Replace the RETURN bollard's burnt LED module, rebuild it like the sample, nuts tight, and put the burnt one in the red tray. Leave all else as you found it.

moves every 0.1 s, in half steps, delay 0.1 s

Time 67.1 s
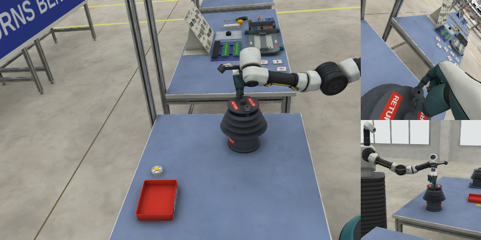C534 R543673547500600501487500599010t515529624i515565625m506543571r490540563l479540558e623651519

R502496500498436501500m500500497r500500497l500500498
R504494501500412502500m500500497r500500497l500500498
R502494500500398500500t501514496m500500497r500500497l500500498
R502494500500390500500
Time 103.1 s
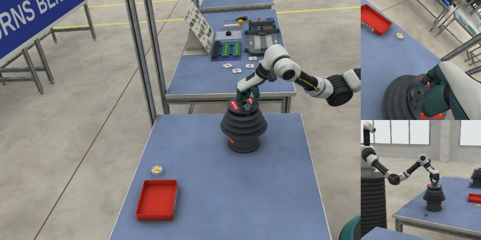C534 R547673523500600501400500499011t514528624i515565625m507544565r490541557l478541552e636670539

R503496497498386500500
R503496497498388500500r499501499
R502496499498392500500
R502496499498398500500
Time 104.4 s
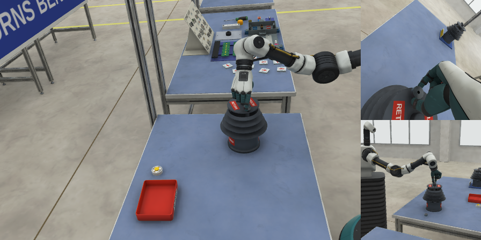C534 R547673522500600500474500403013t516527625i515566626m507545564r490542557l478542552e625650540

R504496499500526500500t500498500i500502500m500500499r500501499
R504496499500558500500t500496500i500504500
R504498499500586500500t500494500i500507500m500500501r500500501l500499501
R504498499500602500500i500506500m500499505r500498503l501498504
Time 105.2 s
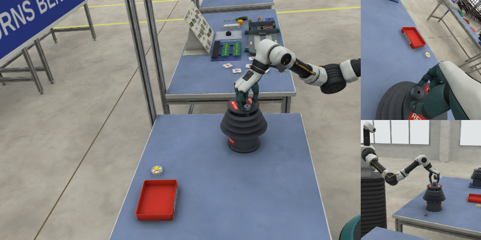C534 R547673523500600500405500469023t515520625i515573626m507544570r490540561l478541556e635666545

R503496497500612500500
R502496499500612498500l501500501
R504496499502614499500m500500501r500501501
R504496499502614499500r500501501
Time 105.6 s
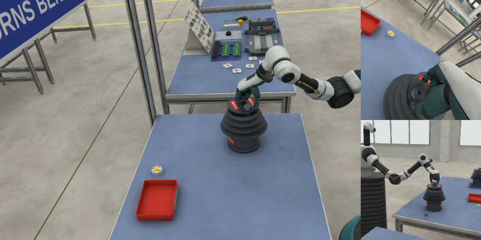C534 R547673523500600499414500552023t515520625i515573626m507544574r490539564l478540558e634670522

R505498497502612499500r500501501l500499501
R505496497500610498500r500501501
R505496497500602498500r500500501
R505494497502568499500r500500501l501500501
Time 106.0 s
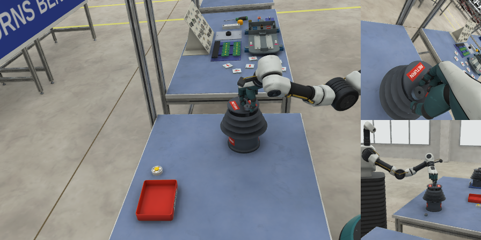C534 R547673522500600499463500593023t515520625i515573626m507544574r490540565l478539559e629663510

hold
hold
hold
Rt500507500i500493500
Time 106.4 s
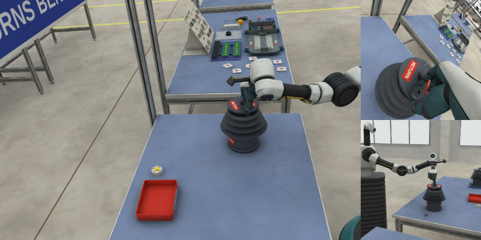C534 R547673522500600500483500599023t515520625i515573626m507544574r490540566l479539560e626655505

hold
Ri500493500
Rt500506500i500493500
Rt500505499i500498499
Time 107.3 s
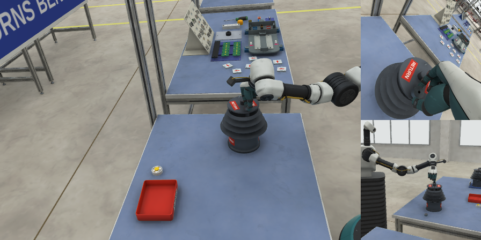C534 R547673522500600500483500599010t515529625i515565626m507544572r490540565l479539558e626655505

R502496499500480500500m500500497r500500497
R502496499498442500500i503483495m500500497r500500497l501501498
R502496499498408501500m500500497r500500497l501501498
R502496500500392502500
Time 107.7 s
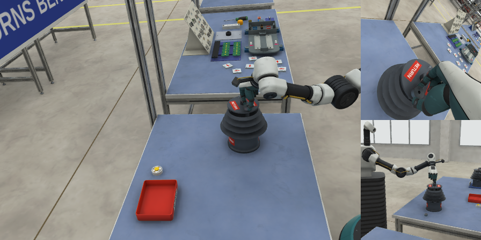C534 R547673522501600500461500592010t515529624i515565626m507544569r490540562l479540556e628659507

R502496499500388502500m500500497r500500497l500500498
R500496498500386500500
R500496498500384500500t502515496m500500497r500501497l500500498
R502496499500384500500
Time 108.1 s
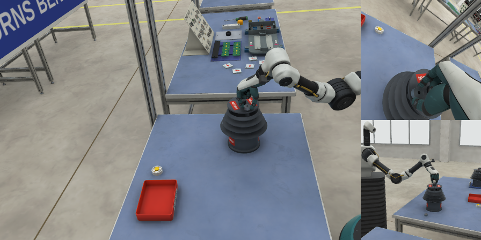C534 R547673523500600500408500540010t515528625i515564626m507544566r490540559l479540553e634670522

R502496499500384500500m500500497l500501498
R502496499498386500500
R502496499498386500500i502485495m500501498r499501499
R502496499498388500500
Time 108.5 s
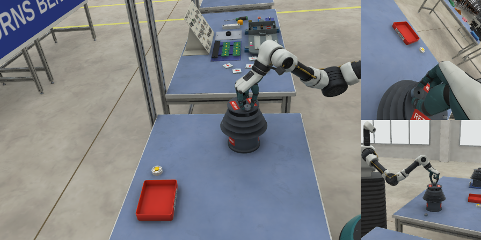C534 R547673523500600501407500463010t515528625i515564626m507544563r490541557l478541552e636668542

R502496499498394500500
R502496499498400500500r500502499
R502496499498408500500
R502496499498432500500
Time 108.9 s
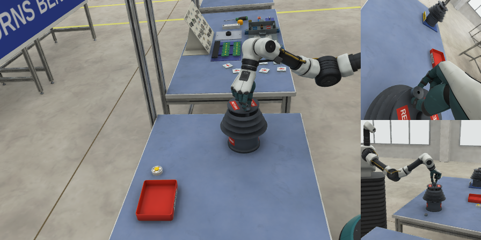C534 R547673522500600500453500412011t516528625i515564626m507545562r490542556l478541551e630657545

R504496499500464500500
hold
hold
hold
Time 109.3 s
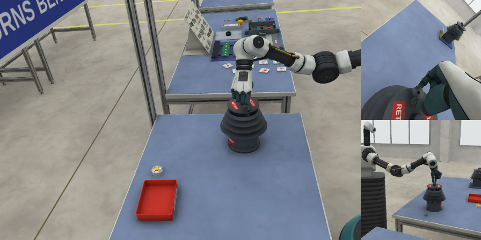C534 R547673522500600500474500403011t517528625i515564626m507545562r490543556l478541551e625650540

hold
R504496499500506500500t499511497i502489497
R504496499500516500500t500503499i501497499
R504496501500548500500t500499500i500501500
R504496501500580500500t501497500i500503500
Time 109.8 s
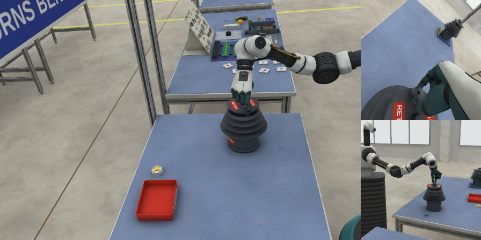C534 R547673522501600500462500408013t516527625i515565626m507545562r490543556l478541551e627653542

R504496499500602502500t501495500i500506500m500500501
R505496497500608502500t500492500i500509500m500499505r500500503l500499504
R503496497500612500500t499495500i500508499m500498507r500499504l500499503
R503498495500612500500i500503500m499498508r500498507l500498506
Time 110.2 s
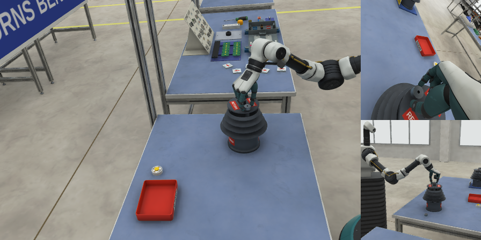C534 R547673523500600500416500446022t516521625i515572626m507544565r490543558l478541553e634663548

R503498497500614500500t499500500i500499500m499500506r500499504
R503498497500612500500m499501504r500500503l501499504
R503496497500614500500m500501503r500500502
R505496497502612499500r500500502l501500502
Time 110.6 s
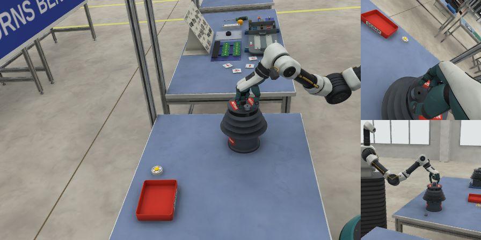C534 R547673522499600499402500520023t515520625i515573626m506544573r490542563l478539558e636671534

R505496497502612499500
R505496497500614498500r500499501
R505498497500612498500r500499501
R505496497500608498500
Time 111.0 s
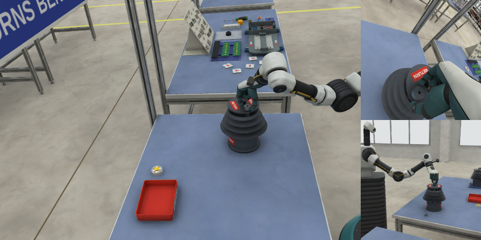C534 R547673522499600499451501587023t515520625i515573626m506544574r490541565l479539560e630664511

R505494497502578499500r500499501
R505494497502540499500
hold
hold
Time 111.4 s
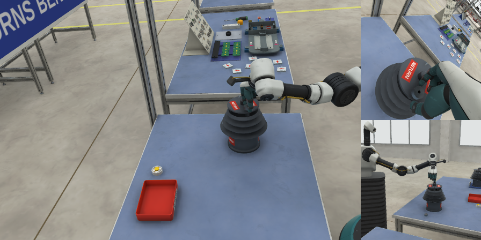C534 R547673522500600500483500599023t515520625i515573626m506544574r490540566l479539560e626655505

hold
Rt500506500i500494500
hold
Rt500506500i500494500
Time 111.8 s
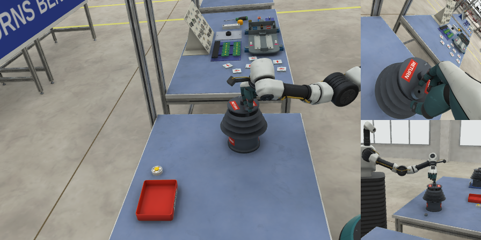C534 R547673522500600500483500599019t515523625i515570626m506544574r490540566l479539560e626655505

Rt500505500i500494500
Rt500505500i500498500
Rt500505499i500499499
Rt500502499i500494499
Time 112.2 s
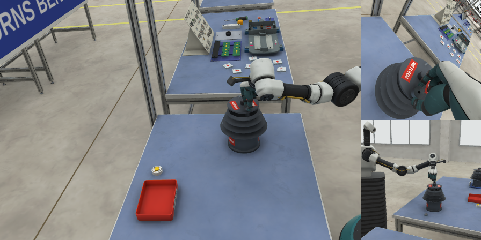C534 R547673522500600500483500599012t515529625i515568626m506544574r490540566l479539560e626655505

Rt500507498i501488497m500500498r500500498l500500499
Rt501512497i502483496m500500497r500500497l500500497
Rt501514496i502482495m500500497l501500497
R502496499500490500500m500500497r500500497
R502496499500454500500m500500497r500500497l501501497
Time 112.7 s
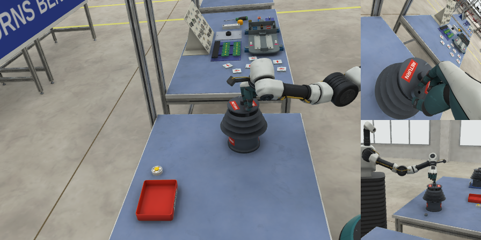C534 R547673522500600500483500598010t515529624i515565626m506544571r490540563l479539557e626655505

R502496499498418500500t501514496m500500497
R502496499498394500500m500500497r500500497l500500498
R502496500500388500500m500500497r500500497l500500498
R502496500500386502500
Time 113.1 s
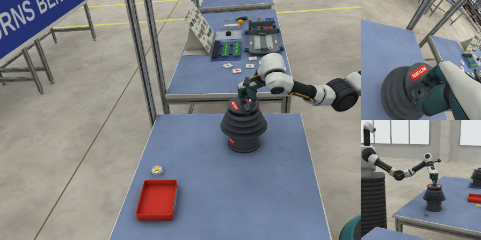C534 R547673522501600500434501575010t515529624i515565626m506544568r490540560l479540554e631665512

R502496499500384502500m500500497r500501498l500501498
R502496499500384500500
R500496498500386500500
R500496498498386500500m500501498r499501499l500501499
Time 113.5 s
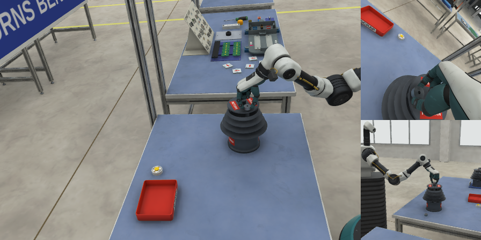C534 R547673522500600501400500507010t516529624i515565626m507544564r490541558l479540552e635671531

R502496499498386500500
R502496499498388500500
R502496499498390500500i503485495r500501499l500501499
R502496499498398500500
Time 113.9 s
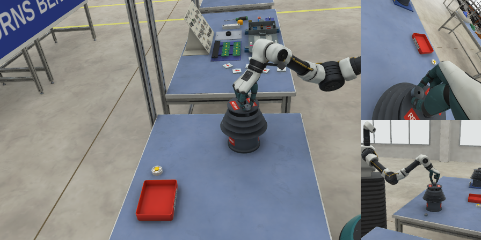C534 R547673522500600501423501437011t516528624i515564626m507545563r490541557l478541551e634664547

R502496500498404500500
R502496499498422500500
R502496499498454500500
R504496499
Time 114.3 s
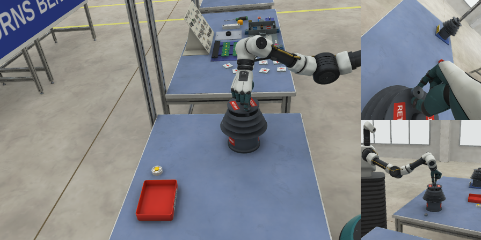C534 R547673522500600500471500404011t517528625i516564625m507545563r490542556l478542551e626652541

hold
R504496501502500500500
Rt498516496r500501500
hold
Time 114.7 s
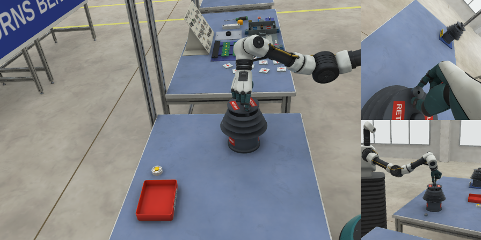C534 R547673522500600500474500403011t517528624i516564625m507545563r490542556l478542551e625650540

hold
hold
R502496499500506502500t499509498i501491498
R502496499500516502500t500501500i500498500
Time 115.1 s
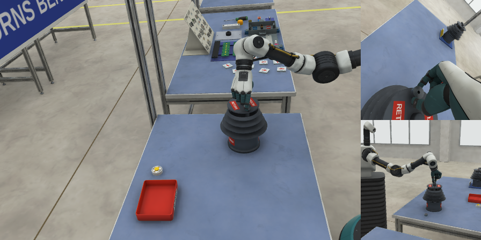C534 R547673522500600500474500403011t516529625i516565626m507545563r490543556l478542551e625649540

R504496501500546500500t500498500i500502500
R504496499500576500500t500496500i500503500
R504498499500598500500t500493499i500507499m500499502r500499501l500499501
R505496497500606500500t500493499i500507499m500499506r500500503
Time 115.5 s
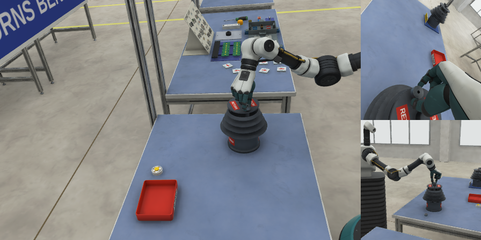C534 R547673523500600501442501419016t516525625i516568626m507545563r490543556l478542551e629656545

R505496497500612500500t499496500i499505500m500498507r500499504l500499504
R503496495500612502500t499499500i499501500m500499507r500498507l501498506
R503498497500612500500m500500506
R503498497500612500500r500499505l500500503
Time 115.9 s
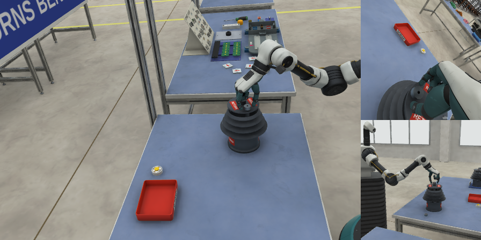C534 R547673523500600500402500480023t515520624i515573625m507543571r490541562l478540556e636668544

R503496497500614500500r500500502l500500502
R505496497502614499500r500500502
R505496497502614499500l501499502
R505496497502612499500
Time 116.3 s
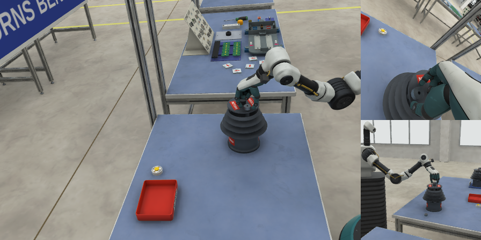C534 R547673523499600499415500553023t515520624i515573625m507543574r490540566l478540559e634671524

R505498497500610498500
R505496497500610498500
R505496497502582499500
R505494497502542499500
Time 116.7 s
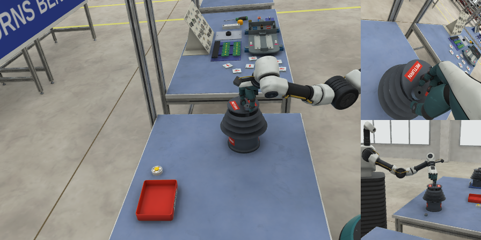C534 R547673522500600499473500596023t515520624i515573625m507543574r490540566l479539560e628660508

hold
hold
R504496499500500500500
hold
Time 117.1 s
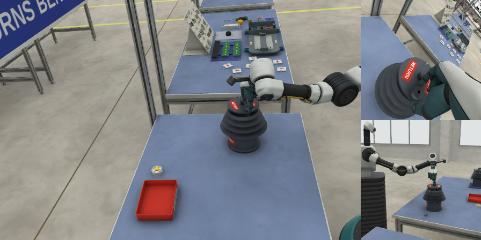C534 R547673522500600500483500599023t515520624i515573625m507543574r490540566l479539560e626655505

Rt500505500i500495500
R502496499
Ri500495500
Rt500504500i500495500
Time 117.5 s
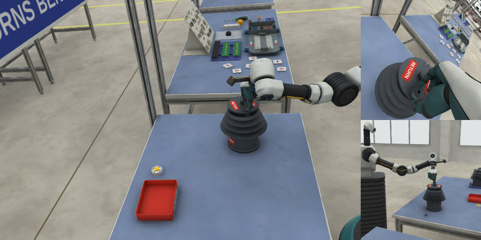C534 R547673522500600500483500599016t515525624i515569625m507543574r490540566l479539560e626655505

Rt500504500i500495500
Rt500504500i500500499
Rt500501500i500498500
Rt500506498i501492498m500500499r500500499l500500499
Rt501511497i502486497m500500497r500500497l500500497
Rt501513496i503484495l501500497
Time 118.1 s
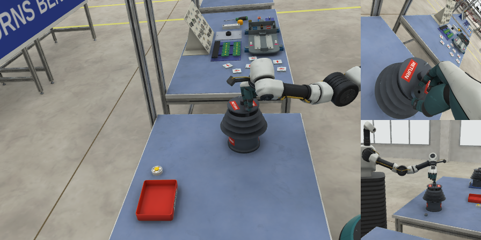C534 R547673522500600500483500599012t515528624i515567626m507544573r490540566l479539559e626655505

R502496499500492500500i502485496m500500497r500500497
R502496499500458500500t501513497i502485496m500500497r500500497l501501497
R500496498498420501500m500500497
R502496500498396501500m500500497r500500497
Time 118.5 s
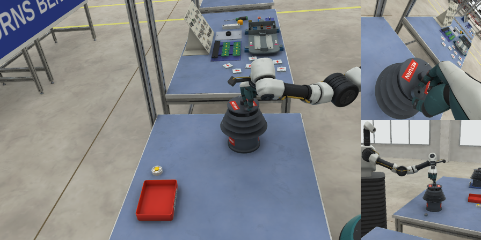C534 R547673522501600500474500597011t515528624i515566625m507544570r490540562l479539556e627657506

R502496500500388500500m500500497r500500497l500500498
R502496499500386500500
R500496498500386500500m500500497r500501497l500500498
R502496499500386502500
